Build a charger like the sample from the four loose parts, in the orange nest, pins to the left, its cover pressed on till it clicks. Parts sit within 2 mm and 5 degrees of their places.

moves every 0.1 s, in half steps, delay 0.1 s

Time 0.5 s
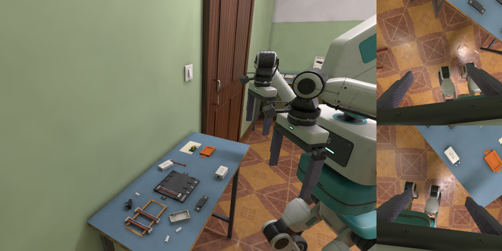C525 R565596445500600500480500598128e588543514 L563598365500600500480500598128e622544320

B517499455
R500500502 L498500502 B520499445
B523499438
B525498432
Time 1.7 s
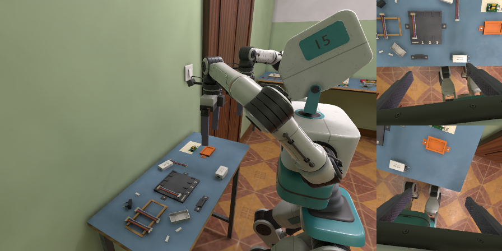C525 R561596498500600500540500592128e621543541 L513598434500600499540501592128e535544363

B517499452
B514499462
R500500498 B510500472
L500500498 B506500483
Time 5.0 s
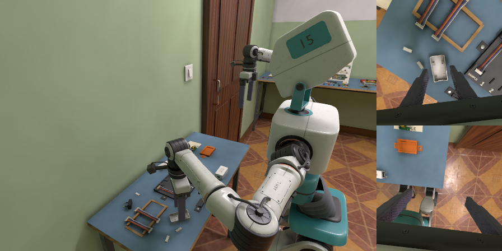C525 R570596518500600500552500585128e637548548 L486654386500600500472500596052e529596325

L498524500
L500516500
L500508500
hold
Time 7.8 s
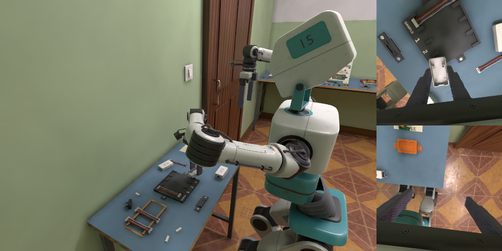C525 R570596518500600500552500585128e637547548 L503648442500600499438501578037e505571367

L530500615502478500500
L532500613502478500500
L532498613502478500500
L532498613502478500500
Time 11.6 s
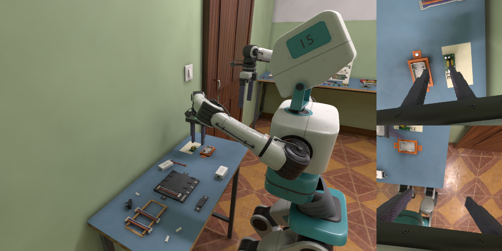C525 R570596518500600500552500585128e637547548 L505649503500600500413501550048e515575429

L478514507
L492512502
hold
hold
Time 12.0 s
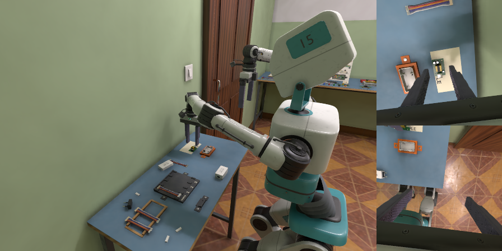C525 R570596518500600500552500585128e637547548 L499651505500600500414500550048e515578432

hold
L502508500500502500484
L504518500
L502526500
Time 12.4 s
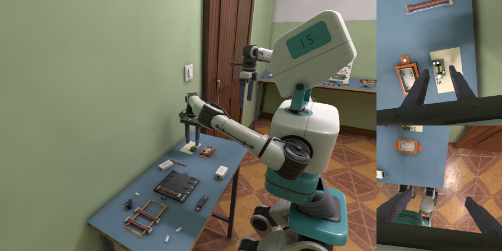C525 R570596518500600500552500585128e637547548 L499652505500600500414500551048e515578432

L502526500
L502520500
L500514500
hold
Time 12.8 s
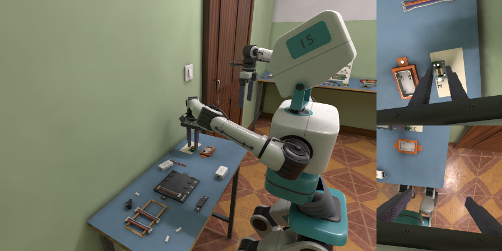C525 R570596518500600500552500585128e637547548 L499657505500600500414500551032e515580432

hold
hold
L500500500500500500477
hold
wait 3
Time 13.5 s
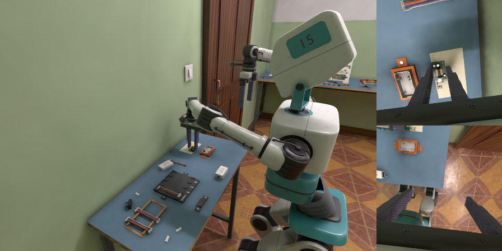C525 R570596518500600500552500585128e637547548 L499657505500600500414500551032e514581432

hold
hold
hold
L500492500
L500476500
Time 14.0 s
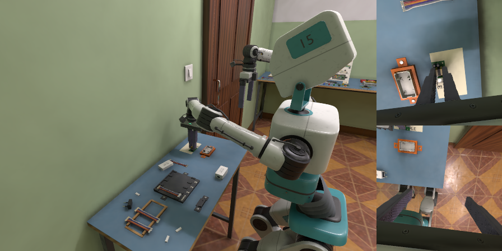C525 R570596518500600500552500585128e637547548 L499657505500600500414500551015e514581432

L510460497
L524450495
L548456490500498500500e503458482
L573478484e501460476
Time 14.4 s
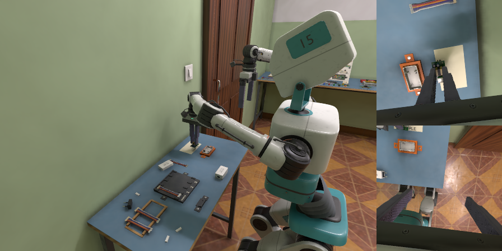C525 R570596518500600500552500585128e637547548 L503649504500600500414500551015e515577431

L581496480500498498500e499468476
L573500482500498498500
L551508487
L528520495
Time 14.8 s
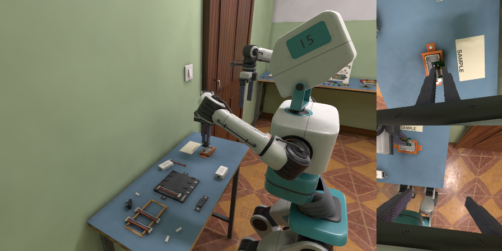C525 R570596518500600500552500585128e637548548 L519647500499600500413499550015e515569426

L510522497
L502512500
hold
hold
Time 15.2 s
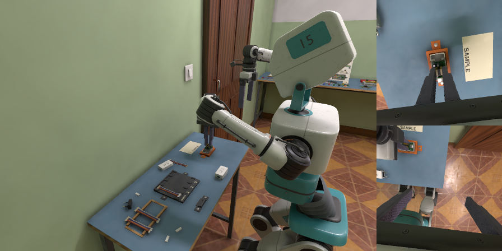C525 R570596518500600500552500585128e637548548 L521651500500600500413500550015e515569426

hold
L498504500
L498510500
L500512500
L502510500
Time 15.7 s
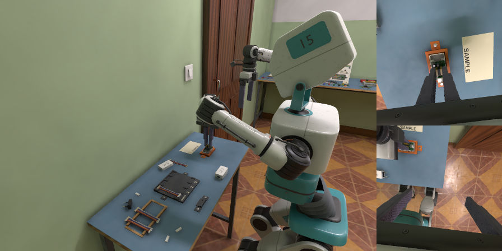C525 R570596518500600500552500585128e637548548 L521652500500600500413500549015e514570426

L500506500
hold
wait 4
L498500498
L498502498
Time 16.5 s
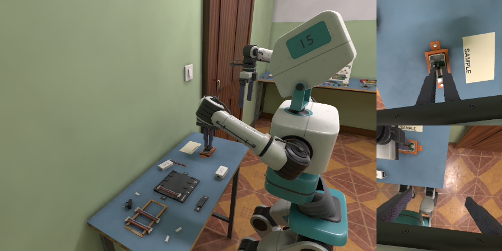C525 R570596518500600500552500585128e637548548 L521653500500600500413500550015e514571426

L500502500
L500502500
L500502500
hold
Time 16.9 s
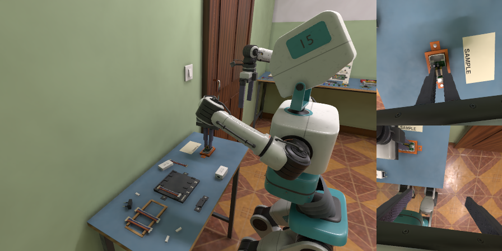C525 R570596518500600500552500585128e637548548 L520653500500600500413500550015e514571426

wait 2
L500502500
L500506500
L500510500
L500510500
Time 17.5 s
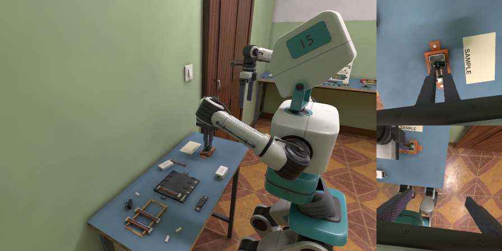C525 R570596518500600500552500585128e637548548 L520654500500600500413500550015e514571426

L500508500
hold
hold
L500500500
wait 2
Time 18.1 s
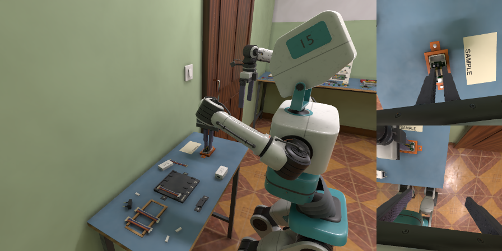C525 R570596518500600500552500585128e637548548 L520655500500600500413500550015e514572426

hold
L500500500500500500532
hold
hold
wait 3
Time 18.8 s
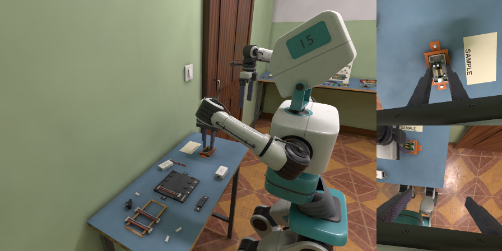C525 R570596518500600500552500585128e637548548 L520655500500600500413500550044e514572426

hold
L500490500
L498478498
L489472487500502500500
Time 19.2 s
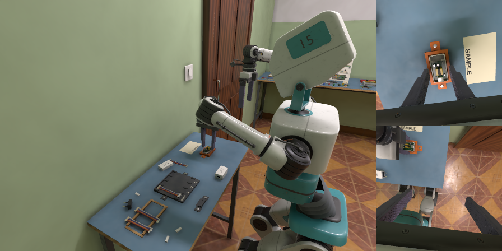C525 R570596518500600500552500585128e637548548 L520654500500600500413500550047e514571426

L478472471500508500500
L459482450500514500500
L442494431500518500500
L432500415500522500500
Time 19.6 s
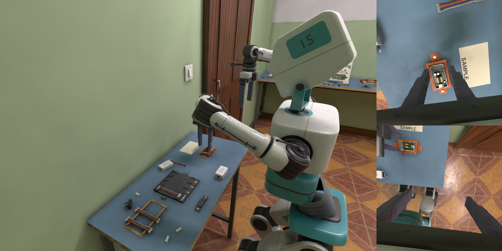C525 R571596518500600500552500585128e637548548 L514649492500600500417500556047e511569419

L425500410500524500500
L423500406500524500500e477502411
L423500406498526500500
L423500406498526500500
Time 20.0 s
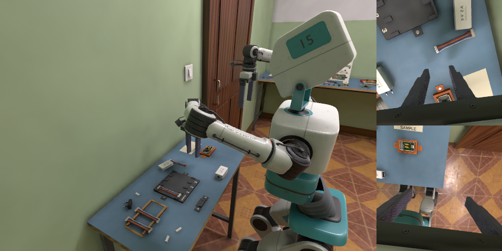C525 R570596518500600500552500585128e637548548 L497649472500600501429499570047e504570399

L423502406498524500500
L423500406498524500500
L421500406498526500500
L423500408500526500500e505514436
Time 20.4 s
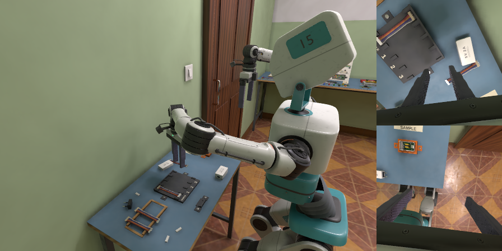C525 R570596518500600500552500585128e637548548 L480649451500600500443500582047e502574381

L423500406500526502500e507510444
L423500406498526502500
L421500406498524502500
L421500406498524502500
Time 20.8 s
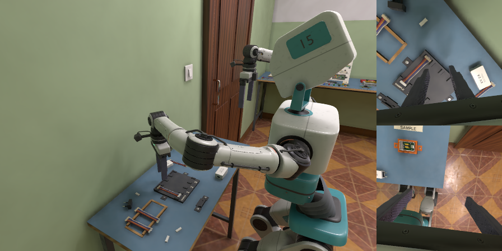C525 R571596518500600500552500585128e637548548 L463649431501600501460500592047e503577368

L423500406498526502500
L425500410498526500500
L425500412498524500500e502508496
L436502423500522502500e498502502
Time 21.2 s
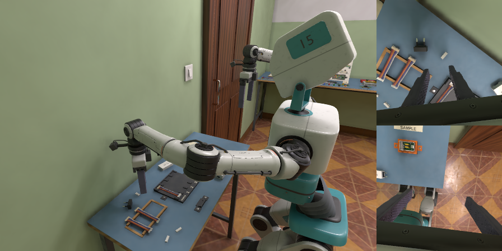C525 R570596518500600500552500585128e637548548 L446649411501600500478500598047e503581362

L451502440500518502500e496506506
L468506464498510502500
L483512485498504502500
L494510494498502502500
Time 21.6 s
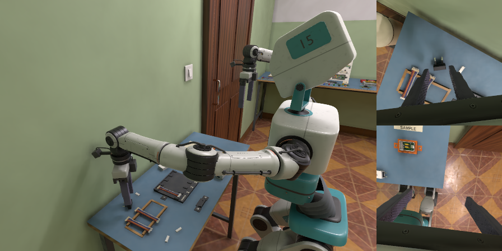C525 R570596518500600500552500585128e637548548 L437650399501600500489500599047e503583363

hold
L500500500
hold
hold
L500508504
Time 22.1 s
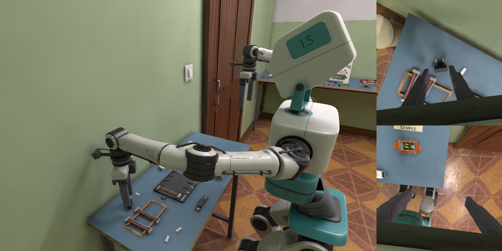C525 R570596518500600500552500585128e637548548 L436651399500600500489500599047e503583363

L502516506
L502520506500502500500
L500522502
L500520502
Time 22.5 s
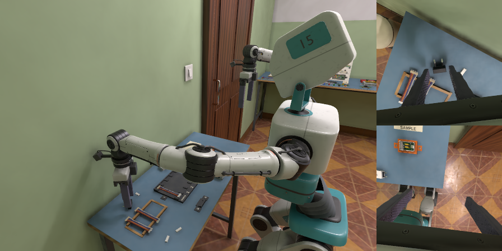C525 R570596518500600500552500585128e637548548 L437654400500600500490500599047e502584363

L500514500
L500508500
hold
L500500500
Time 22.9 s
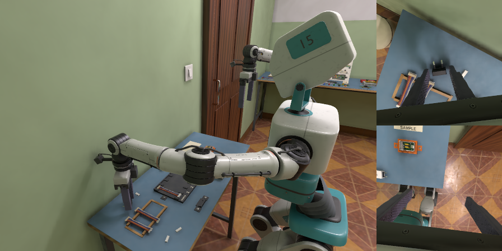C525 R570596518500600500552500585128e637548548 L437657400500600500490500599047e502586363

hold
L500500500500500500480
L500500500
hold
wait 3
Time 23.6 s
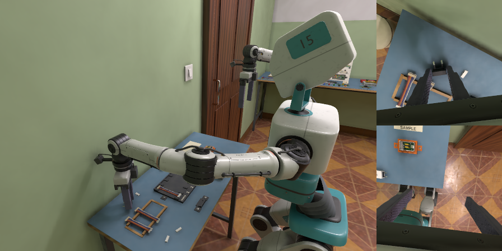C525 R570596518500600500552500585128e637548548 L437657400500600500490500599033e502586363

hold
L500488500
L500474500
L507458510500498500500
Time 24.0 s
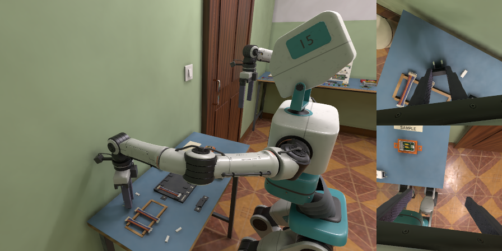C525 R570596518500600500552500585128e637548548 L437654400500600500490500599032e502585363

L517450519500494500500
L534460538500488498500
L549482558500482498500
L564496575500478498500
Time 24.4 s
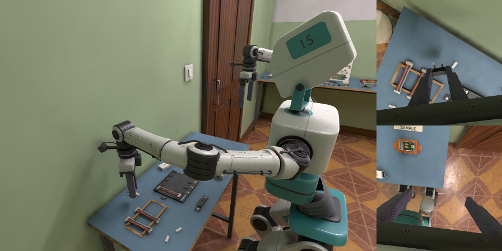C525 R571596518500600500552500585128e637548548 L442647406500600500483500599032e503581363

L573500586502476500500e502482504
L577498592502474500500
L579500592502472498500
L579500590502472498500
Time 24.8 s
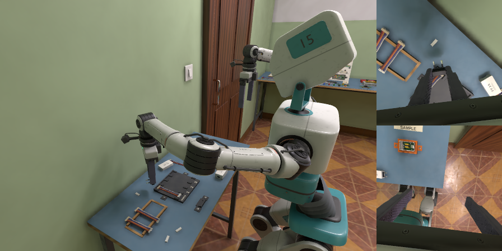C525 R571596518500600500552500585128e637547548 L460646427499600500463500593032e503577366

L577500590502474498500
L577498592500474498500e495480552
L577500590500472498500e497476558
L577500590502472500500e499478560
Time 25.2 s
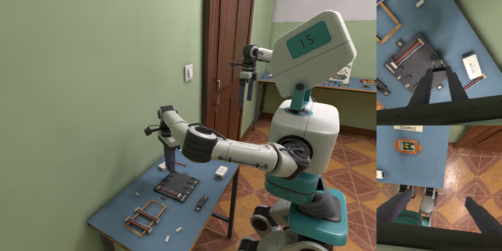C525 R570596518500600500552500585128e637547548 L475646445500600499447501585032e502575373

L577500590502472500500e501480566
L577500592502474498500
L577500590502474498500
L577500590502472498500
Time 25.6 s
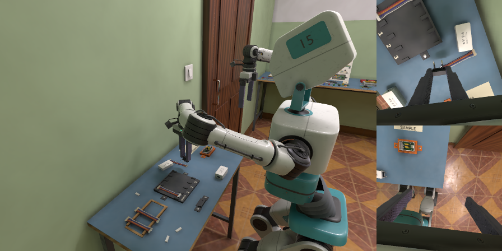C525 R570596518500600500552500585128e636548548 L492646464500600500431500572032e503570388

L575500590500472500500
L573500586500474500500e525486587
L570500582502476500500e528488579
L558502567502480500500e525494565
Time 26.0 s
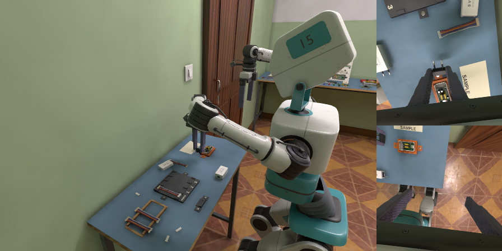C525 R570596518500600500552500585128e636547548 L509646483500600499418500557032e507568407

L541506550502486500500
L524514529502492498500
L511522511
L502518502500498500500
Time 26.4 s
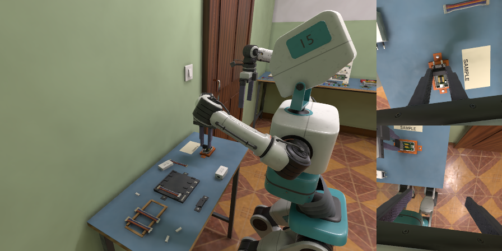C525 R571596518500600500552500585128e637547548 L517649493500600500413500549032e511568418

L500508500
hold
hold
hold
L500504500500502500500
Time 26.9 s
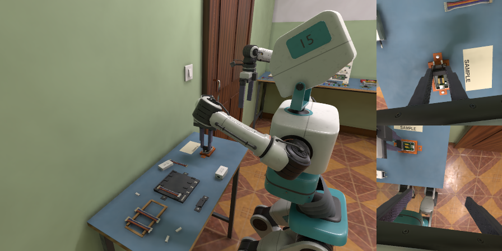C525 R570596518500600500552500585128e637547548 L517651493500600500412500548032e511569419

L498508500
L498510500
L500508500
L500508500
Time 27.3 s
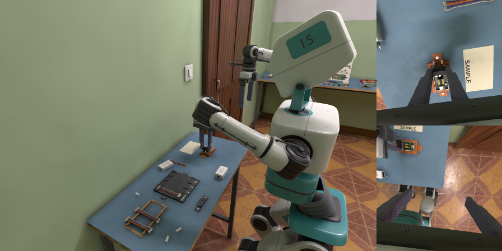C525 R570596518500600500552500585128e637547548 L517652493500600500413500549032e511569419

L500510500
L500510500
L500510500
L500508500
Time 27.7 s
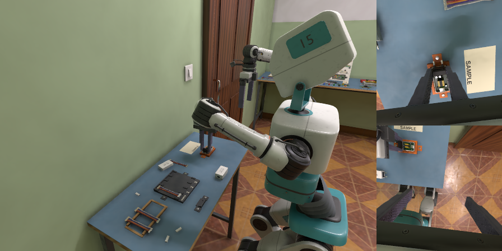C525 R570596518500600500552500585128e637547548 L517654493500600500413500549032e511570419

L500508500
L500506500
hold
hold
L500500500
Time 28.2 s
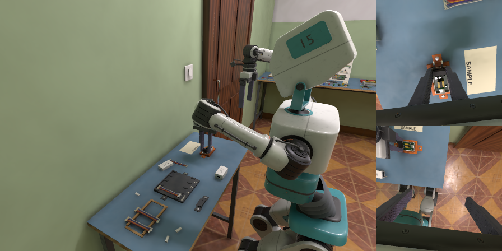C525 R571596518500600500552500585128e637547548 L517655493500600500413500549032e510571420

hold
hold
hold
L500500500500500500520
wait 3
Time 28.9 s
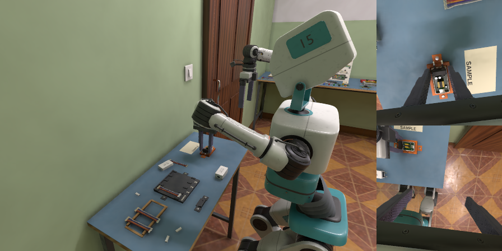C525 R570596518500600500552500585128e637547548 L517655493500600500413500549052e510571420

L500498500
L500488500
L496476496
L483470489500502500500
